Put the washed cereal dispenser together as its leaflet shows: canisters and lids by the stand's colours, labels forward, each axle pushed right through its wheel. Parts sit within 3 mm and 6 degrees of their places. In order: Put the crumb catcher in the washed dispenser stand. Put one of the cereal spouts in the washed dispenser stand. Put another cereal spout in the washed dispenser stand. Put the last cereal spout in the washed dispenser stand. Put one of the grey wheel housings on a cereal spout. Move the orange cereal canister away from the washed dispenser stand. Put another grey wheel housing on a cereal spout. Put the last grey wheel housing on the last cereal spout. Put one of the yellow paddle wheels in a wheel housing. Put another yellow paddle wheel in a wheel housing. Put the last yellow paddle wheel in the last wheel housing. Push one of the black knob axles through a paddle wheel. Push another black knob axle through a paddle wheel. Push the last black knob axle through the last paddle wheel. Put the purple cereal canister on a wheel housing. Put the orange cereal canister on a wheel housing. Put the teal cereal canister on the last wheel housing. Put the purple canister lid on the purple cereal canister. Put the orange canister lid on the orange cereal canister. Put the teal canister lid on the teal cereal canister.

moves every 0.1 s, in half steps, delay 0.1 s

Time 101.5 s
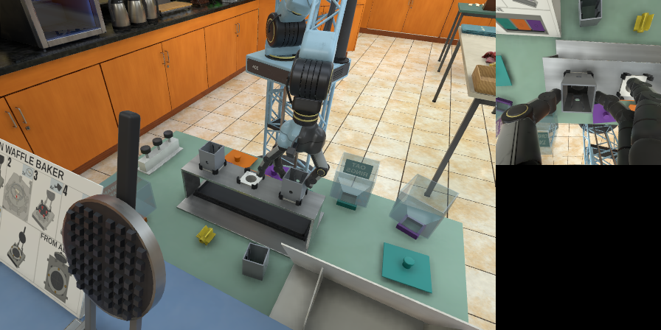C538 R537628405500600500412499547056t500459676i530594676m500538678r470595676e562486491

R500464500t500498500m500501500
R498462501t500494500i500506497m500506500r500506497
R500476500t500494500i500516491m500506500r500516492
Rt500496500i500517491r500517491
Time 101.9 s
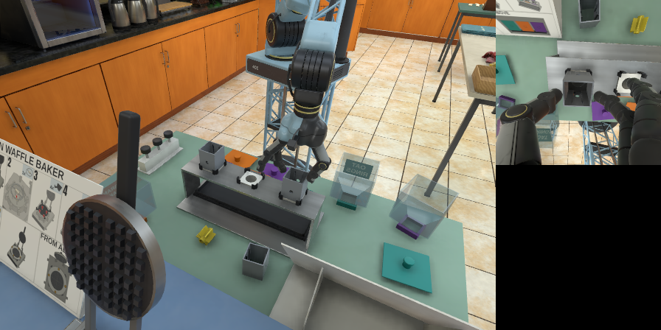C538 R536621405499600500412500547062t500456676i530597675m500541678r470597675e562483494

Ri500516490m500502500r500516490
Ri500513491r500515489
R497496497t500498500i500512491m500502500r500512490
R487490481498500501500t500496500i500509493m500503500r500508493
